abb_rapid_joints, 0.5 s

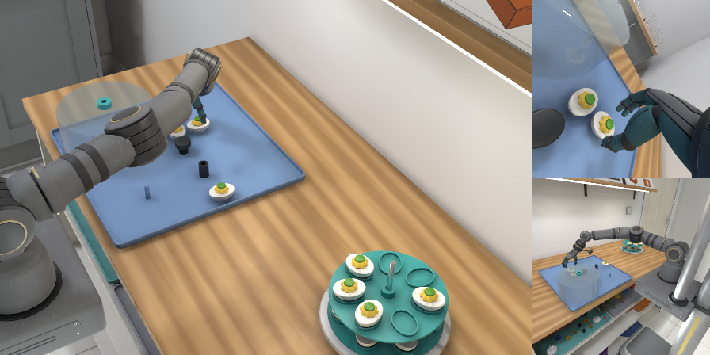R joints -3 79 67 51 -46 46 -54, 569 364 56, 20 0 -98, 1 100 0, 47, tips 12 9 105, 20 69 105, 5 69 105. Torso joints 587. Base. Camera 15 -928 1021, 38 67 -64, 87 -49 0
MoveAbsJ [-2.8,79.3,67.4,50.7,-45.8,46.2,-54.3], vmax, fine, tool0;
g_MoveTo 47.3;
Set_thumb [12.4,9.1,104.7];
Set_index [20.2,68.7,105.0];
Set_middle [5.0,69.3,105.3];
Set_torso [587.2];
Set_base [0.0,0.0,0.0];

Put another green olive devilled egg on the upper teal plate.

MoveAbsJ [-3.1,79.6,67.5,50.3,-45.8,46.1,-54.8], vmax, fine, tool0;
g_MoveTo 47.5;
Set_thumb [12.6,9.6,104.7];
Set_middle [5.2,68.8,105.2];
Set_base [0.0,0.1,0.0];
